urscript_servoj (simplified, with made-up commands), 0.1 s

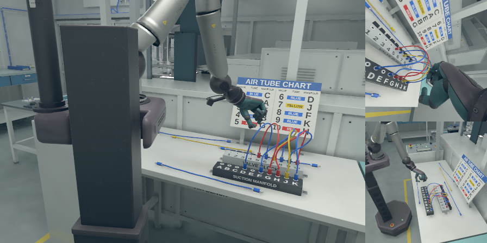R joints 58 42 2 121 17 -36 -50, 303 -439 257, -23 -50 -84, 81 -57 11, 14, tips 18 27 107, 18 68 108, 6 43 75, -10 41 66, -22 39 59. Torso joints 882. Base. Camera -658 -225 554, 95 8 -29, 9 -100 2
servoj([1.0135, 0.7261, 0.0416, 2.1060, 0.2956, -0.6346, -0.8784])
rq_move(218)
set_thumb([0.018, 0.027, 0.107])
set_index([0.018, 0.068, 0.108])
set_middle([0.006, 0.043, 0.075])
set_ring([-0.010, 0.041, 0.066])
set_little([-0.022, 0.039, 0.059])
set_torso([0.882])
set_base([0.000, 0.000, 0.0000])

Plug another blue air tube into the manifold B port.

servoj([1.0099, 0.7251, 0.0411, 2.1088, 0.2994, -0.6379, -0.8800])
set_middle([0.006, 0.044, 0.075])
set_ring([-0.010, 0.040, 0.067])
set_little([-0.021, 0.039, 0.059])
set_base([0.006, 0.009, -0.0204])
